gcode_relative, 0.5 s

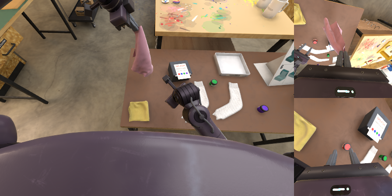R 407 -119 112, 43 1 -90, 69 -65 32, 38. L 577 74 363, 37 -39 -84, 93 12 35, 2. Base. Camera 118 3 657, 45 2 -89, 5 -100 0

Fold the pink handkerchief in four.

T1 G91 G1 X14.2 Y14.0 Z10.2 A6.9 B-4.3 C-1.3 S41.4
T2 G91 G1 X7.6 Y0.7 Z4.1 A7.9 B-6.6 C-15.7 S0.0
